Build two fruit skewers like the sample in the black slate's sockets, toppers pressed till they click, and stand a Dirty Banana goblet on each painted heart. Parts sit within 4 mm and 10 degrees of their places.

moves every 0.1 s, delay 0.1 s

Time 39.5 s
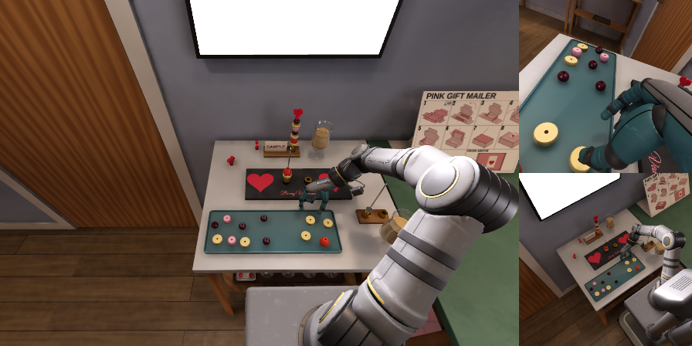C550 R541658342489591460403499524026t512513605i513566606m506536562e574570296 E499550

R492513477499491500500
R495516482499495500500
R497514489
hold
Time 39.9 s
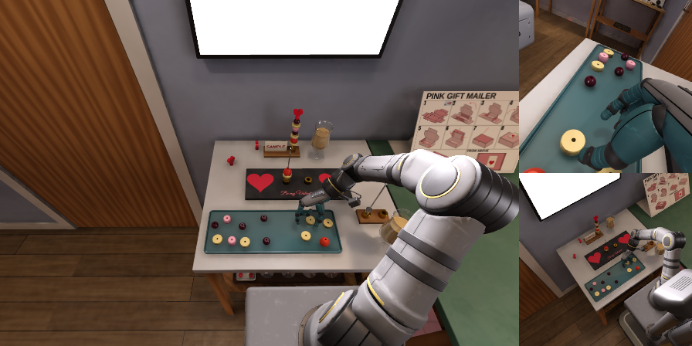C550 R538663334494591458401499513026t512513605i513566606m506536562e573569296 E499550

R500502499
hold
hold
R500506497
R500513494500500499500
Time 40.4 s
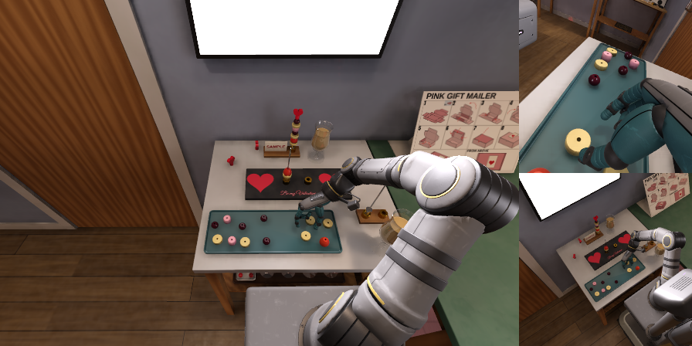C550 R538664333494591458401499513026t512513605i513566606m506536562e573569296 E499550

R499519492
R499519492t500503500i500497500
R499516493t500505499i500496499
R500511495t500503500i500498500
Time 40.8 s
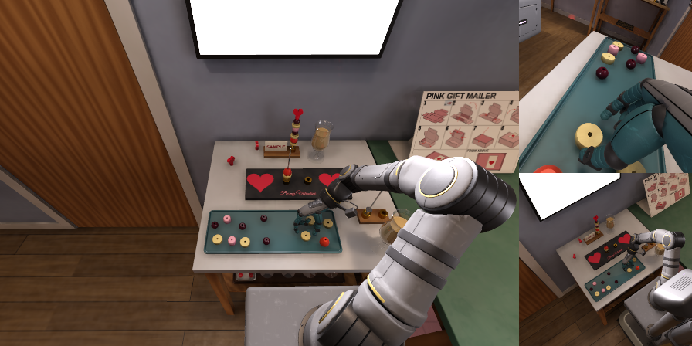C550 R538670331495591458401500513024t512514605i513565606m506536562e574571297 E499550

R500506497t500504499i500497499
Rt501500500i500500501
hold
Rt500502500i500499500
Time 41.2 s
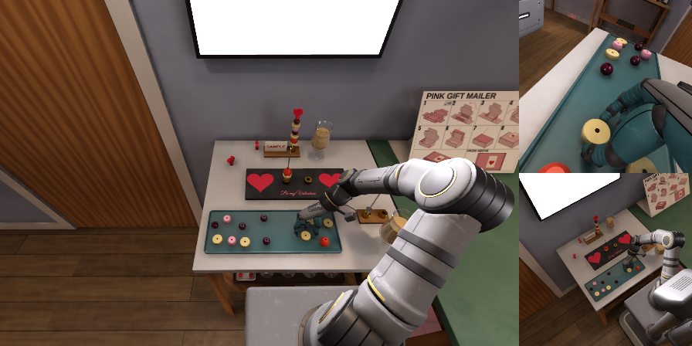C550 R538672330495591458401500513020t513517604i513562606m506536562e575572298 E499550

Rt500504500i500494500
hold
Rt500504500i500495500
Rt500502500i500497499
Rt500506499i501493498m500500499
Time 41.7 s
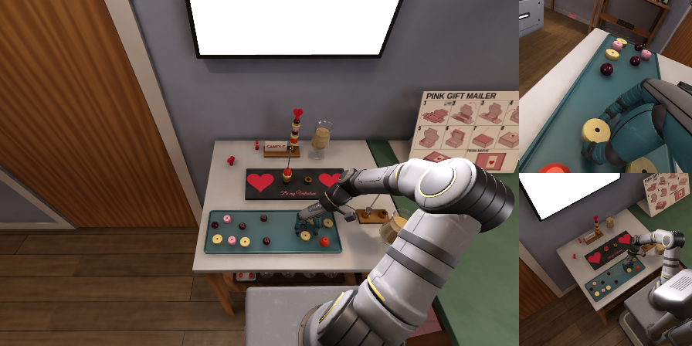C550 R538672330495591458401500513016t513519605i513559606m506536562e575572298 E499550

Rm500500497
Ri501495499
R500500500t500505499m500500497
hold
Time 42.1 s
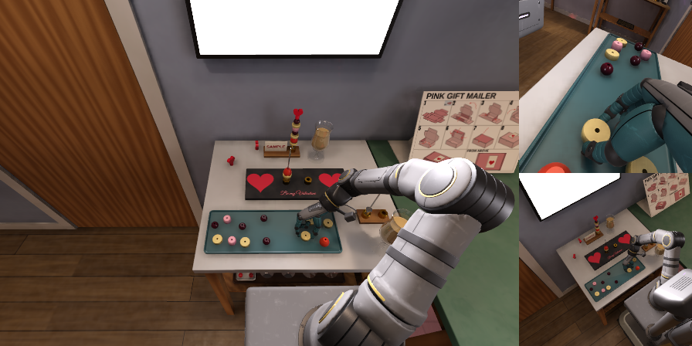C550 R538672330495591458401500513015t513519605i513558605m506536559e575572298 E499550

Rm500501498
hold
R500498500
R500488501
R499477503500501500500
R499469508500505500500
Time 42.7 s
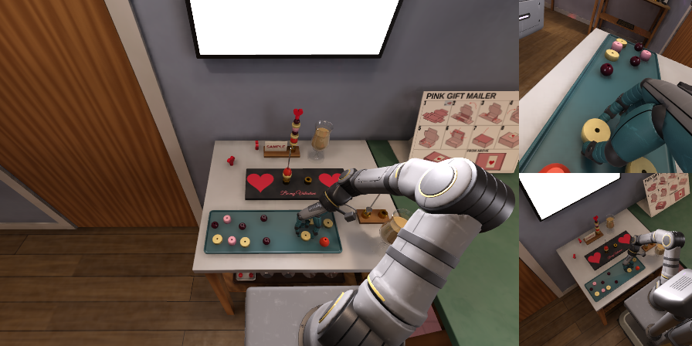C550 R538671330495591458401500513016t513519604i513558605m506537557e575572297 E499550

R498466513500509500500
R497463522500514500500
R495460529500518500500
R493458536500521501500
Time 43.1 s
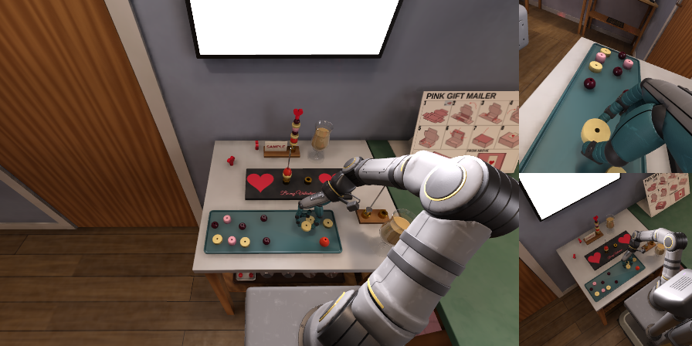C550 R537660334491591459402501522016t513519604i513558605m506537557e572566292 E499550

R492457540500522501500
R492459541500523501500
R492461541500522500500t500506499i500495499
R493465541500522500500t500507499i500494499m500500499
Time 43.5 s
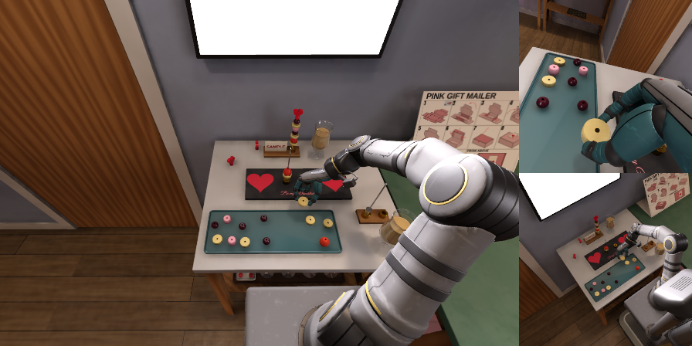C550 R534645347481591462411500546016t513519604i513558605m506537557e567562289 E499550

R493467541500522500500
R492469542501523501500t501508499i501493499m500500498
R492469544501523501500
R491470545501523500500
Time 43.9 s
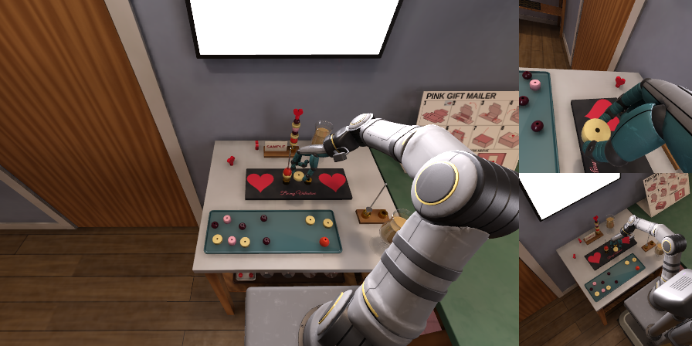C550 R531633362472591469426501568015t513520605i513558605m506537556e564560289 E499550

R491471545500522500500t500507498m500500499
R492477538500519500500
R494485529501515500500
R497497518501510500500
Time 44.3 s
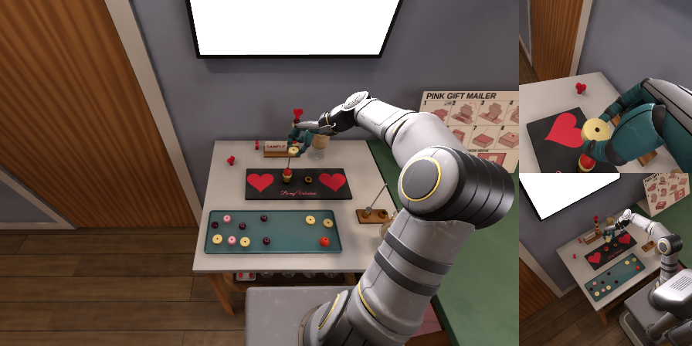C550 R527623377465591477446501584015t513520604i513558606m506537555e560560292 E499550

R499506511t500505499i501494499
R500508505t499504499i500495499m500500501
Rm500500502
hold
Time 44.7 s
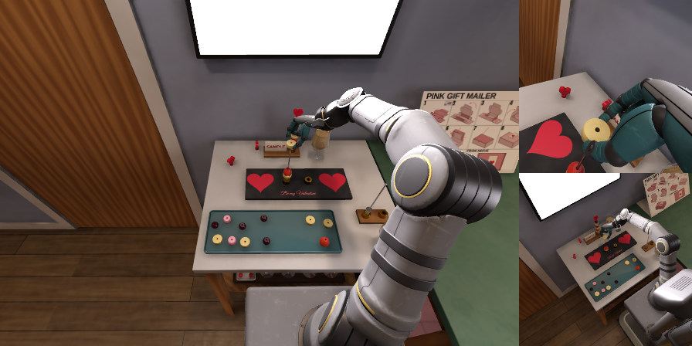C550 R526623382463591481454500589015t513520604i513558606m506537554e559561294 E499550

hold
hold
R501501500
R501503500
R501505500500501501500
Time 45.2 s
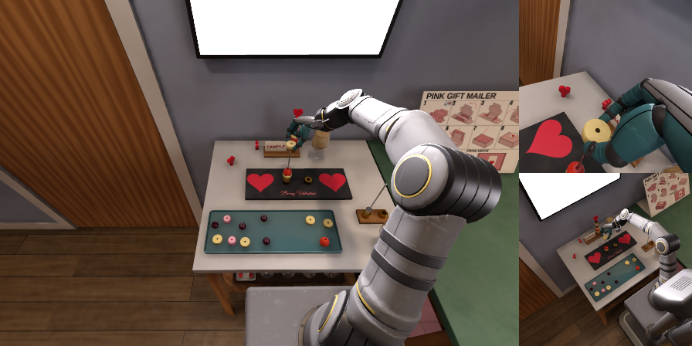C550 R526624382463591481454500589016t513520604i512558606m506537556e559561294 E499550

R500507500
R500508500
R500510500
R500513500
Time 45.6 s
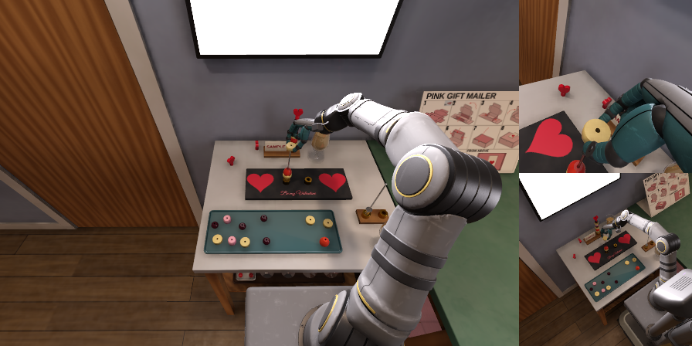C550 R526626382462591481455500589016t513520604i512558606m506537556e560561294 E499550

R500517501
R500526500
R500535500
R501540500
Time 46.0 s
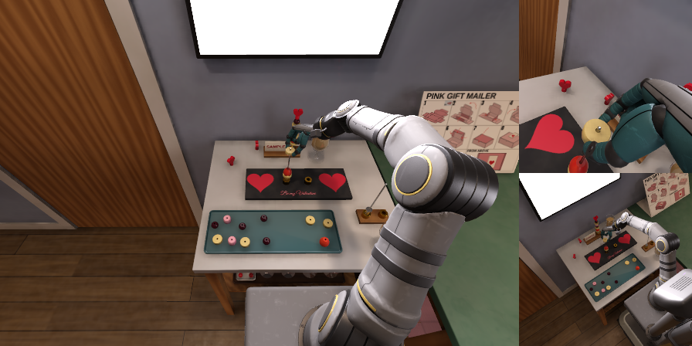C550 R526632382462591481455500589016t513520604i512558606m506537556e561563296 E499550

R501540500
R501534500
R500525500t501503500i501497500m500500501
R500515500t500501500i500499500
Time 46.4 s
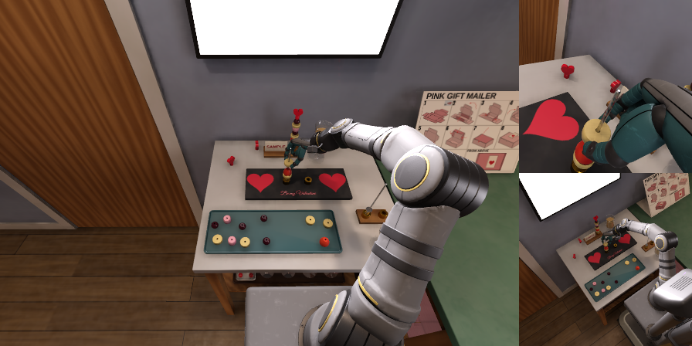C550 R526646382462590481455500589016t513520604i512558606m506537556e564568300 E499550

R500509500t500499500i500501500m500500499
Rt500499500i500501500m500500499
Rt500498500i500502500
Rt500497500i500502500
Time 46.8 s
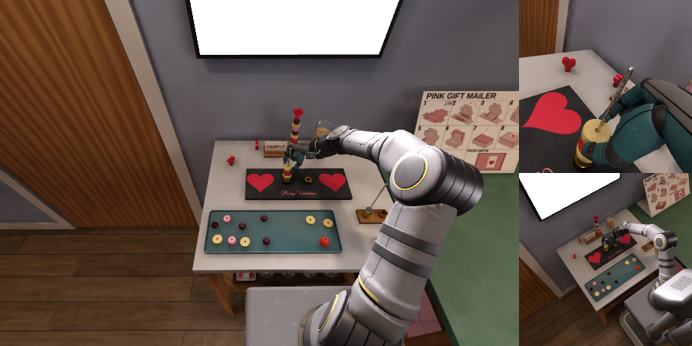C550 R526650382462590481455500589018t513518604i512560606m506537556e566570302 E499550

Rt500495500i500506500m500500501
Rt500497500i500504500m500500504
Rm500500505
R502499501
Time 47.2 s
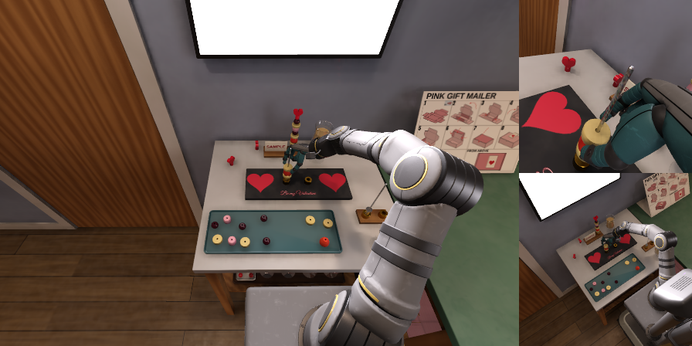C550 R526650382462591481455500589024t513515604i512564606m506537557e566570302 E499550

R510498503499499500500m500500503
R520498504499498499500
R528499497500496500500
R531501485500494500500t500501500i500498499
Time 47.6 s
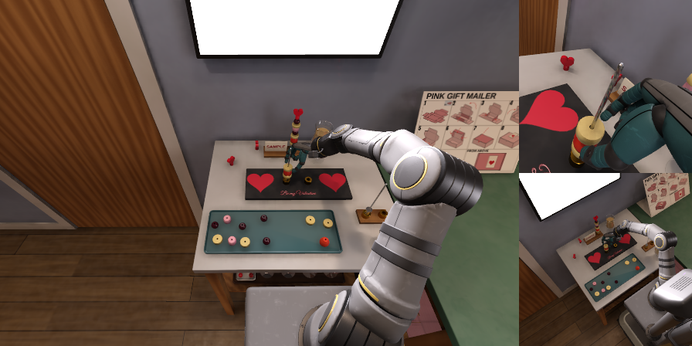C550 R529650383462591480454500589024t512514604i512565606m506537562e566570302 E499550

R528503467500491500500t500502500
R520505453500488500500
R505507446500486500500t500501500
R490509447500485500500
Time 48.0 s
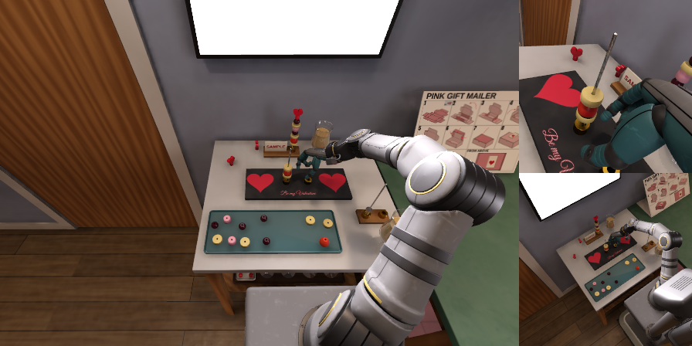C550 R539651374465591477446500584022t513516604i512563605m506537562e571569297 E499550

R471510454499484500500
R457510463499484500500
R446510473499485500500
R442510480499486500500
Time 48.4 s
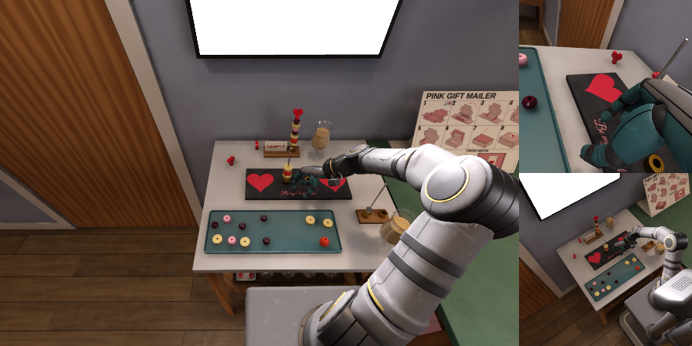C549 R532654357469591471431500573021t513516604i512563605m506537562e571565292 E499550

R445513484500488500500
R452516485500490500500
R467518487
R480517490
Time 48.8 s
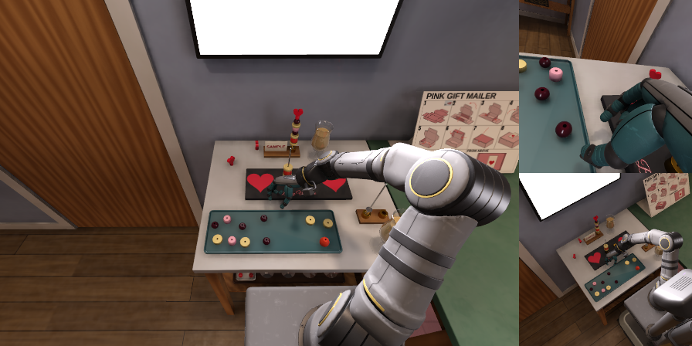C550 R513659350474591467421500562021t513516604i512563605m506537562e567566296 E499550

R491512494
hold
hold
hold
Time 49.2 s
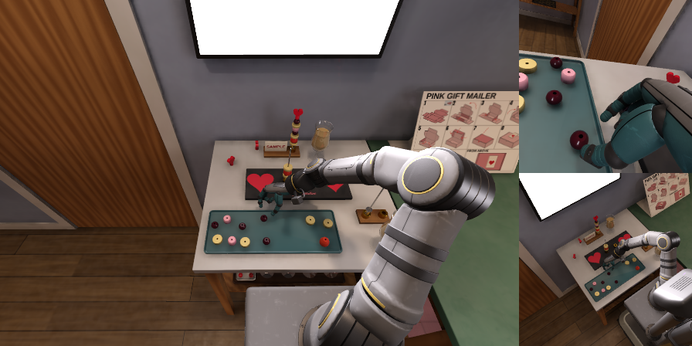C550 R508663348475591466420500560021t513516604i512563605m506537562e567568299 E499550

hold
R499507499
R497514497
R495519494
R495518494t500502500i500498500
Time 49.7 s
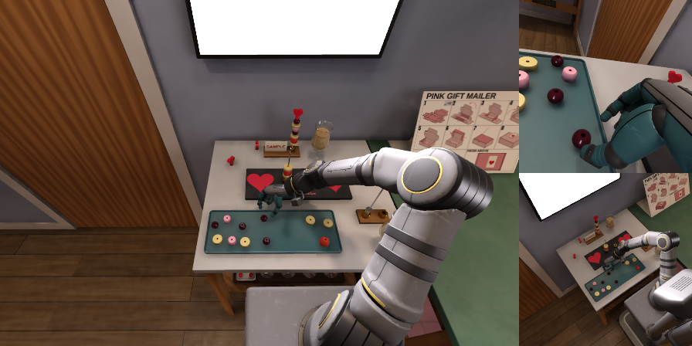C549 R507665347475591466420500560021t513516604i512563605m506537562e567569300 E499550

R496515495
R497511496t501506499i501494499m500500498
Rt500503500i500498500m500500501
Rt500503500i500498500m499500500
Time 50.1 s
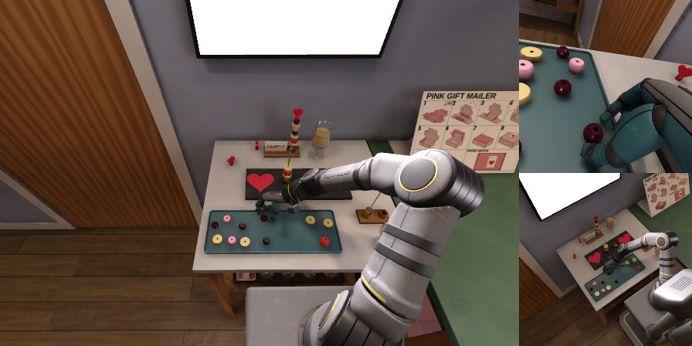C550 R506671345475591466420500560018t513518604i513560605m506537562e569573303 E499550

Rt500500501i500501501m499500501
Rt500502500i500499500
Rt500506499i501494499m500500498
Rt500504500i500496500m500500501
Rt500504500
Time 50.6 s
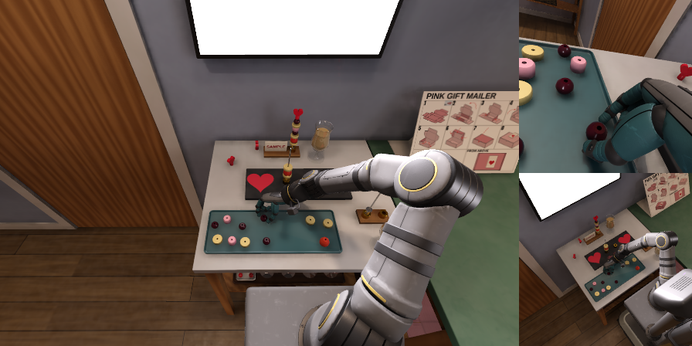C550 R505672345475591466420500560013t513522604i513558605m505537561e569573303 E499550

Rt499500500i500501500
Rt500504499i500497499m500500499
Rt500505499i500495499m500500497
Rt500506499i500494499
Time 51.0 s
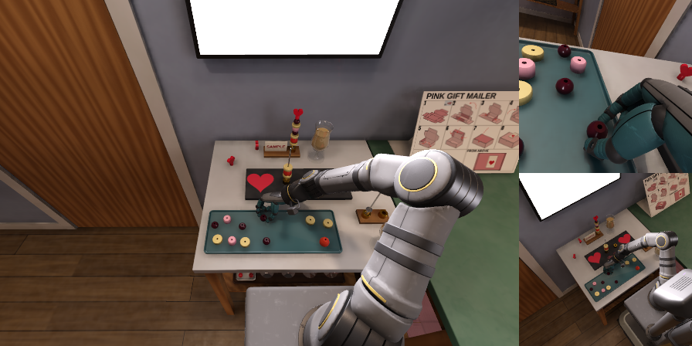C550 R505672345475591466420500560011t513524604i513557605m505537562e569573303 E499550

Rm500500497
Rt500506499i501494499m500500497
hold
Rm500500497
R500498500
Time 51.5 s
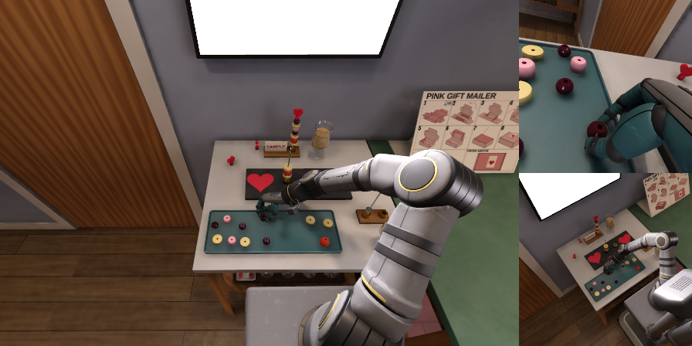C550 R505672345475591466420500560009t513525604i513556605m505537558e569573303 E499550

R501489501
R502476503m500501498
R506463510500504501500
R511455518500507501500
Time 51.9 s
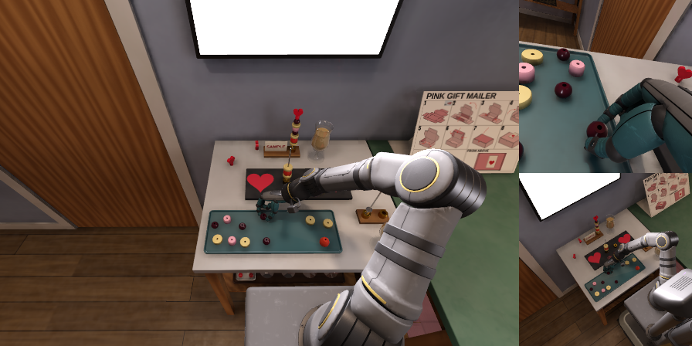C550 R506668345475591466420500560009t513525605i513556605m505537555e568571301 E499550

R516451525500511500500
R518449530500512500500
R520448533500513500500
R521449535500513500500
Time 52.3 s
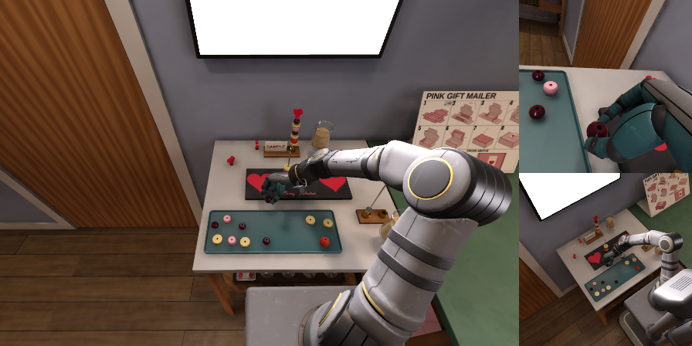C550 R510652353471591469427500568010t513525605i513556605m505538554e564562293 E499550

R522450536500514500500
R522452538500515501500
R523456540500514501500
R524460542500512500500
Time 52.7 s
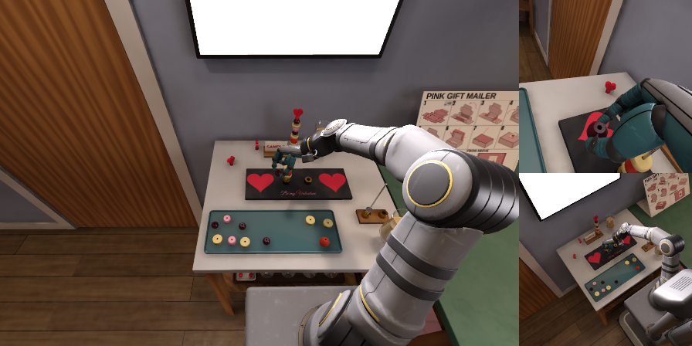C550 R517635366466591474439500580010t513525605i513556605m505538554e560558289 E499550

R523468539500511500500t501507498i501493498
R520478533500510500500
R513492522500507500500
R507503512
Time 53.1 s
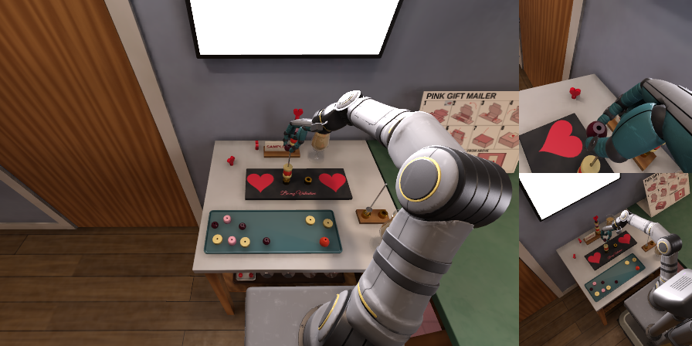C550 R524623379463590479451500587009t513525604i513555605m505538554e560560292 E499550

R503507505
hold
hold
hold
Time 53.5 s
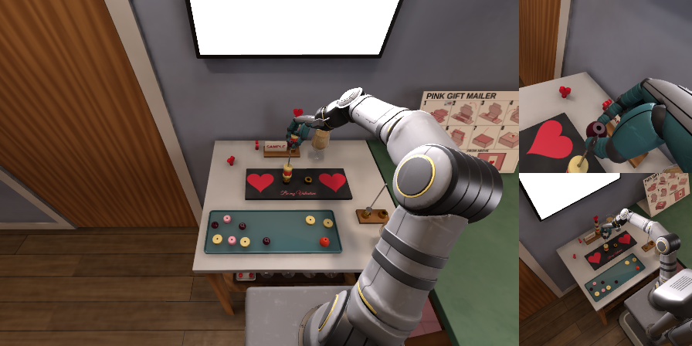C550 R526624382462591480454500589009t513525604i513555605m505538554e561562294 E499550

hold
R501501500
R502502499500501500500
R502504499
R501505499
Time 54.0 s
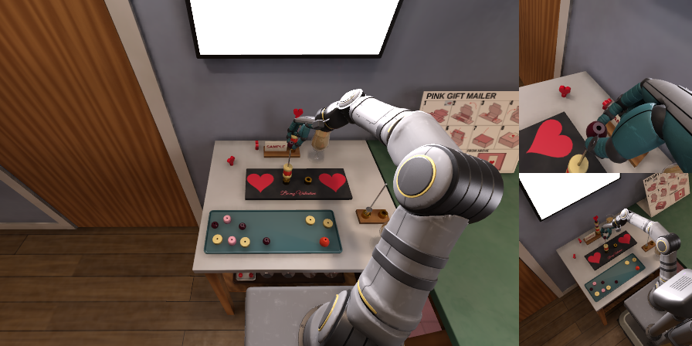C550 R527624382462591480454500589009t513525604i513555605m505538554e561562294 E499550

R500507500
R500509500
R500512500
R500515500
